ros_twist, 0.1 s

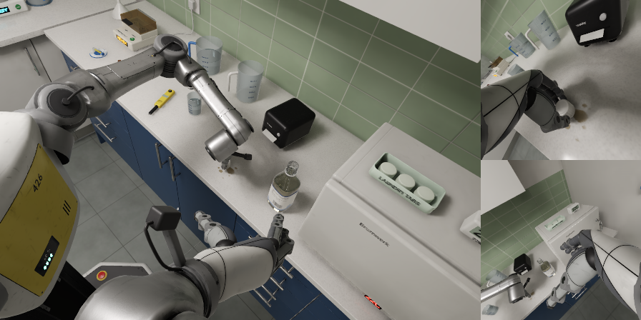R 491 -47 463, -4 81 -59, 99 -5 -14, 104, tips 9 -10 133, 25 112 135, 7 113 135, -11 113 131. L 479 409 26, 0 0 -100, -5 -100 0, 30, tips 14 -25 134, 26 -72 136, 7 -72 135, -11 -43 69. Camera 452 -255 874, 8 62 -78, 100 -1 9

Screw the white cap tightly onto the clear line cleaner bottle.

right_twist: {linear: {x: 0.000, y: 0.000, z: 0.000}, angular: {x: 0.00, y: 0.00, z: 0.00}}
right_gripper: {position: 0.104}
right_thumb: {thumb_x: 0.000, thumb_y: 0.000, thumb_z: 0.000}
right_index: {index_x: 0.000, index_y: 0.000, index_z: 0.000}
right_middle: {middle_x: 0.000, middle_y: 0.000, middle_z: 0.000}
right_ring: {ring_x: 0.000, ring_y: 0.000, ring_z: 0.000}
left_twist: {linear: {x: 0.001, y: 0.000, z: 0.040}, angular: {x: 0.00, y: 0.01, z: 0.04}}
left_gripper: {position: 0.015}
left_thumb: {thumb_x: 0.000, thumb_y: 0.000, thumb_z: 0.000}
left_index: {index_x: 0.000, index_y: 0.000, index_z: 0.000}
left_middle: {middle_x: 0.000, middle_y: 0.000, middle_z: 0.000}
left_ring: {ring_x: 0.000, ring_y: 0.000, ring_z: -0.011}
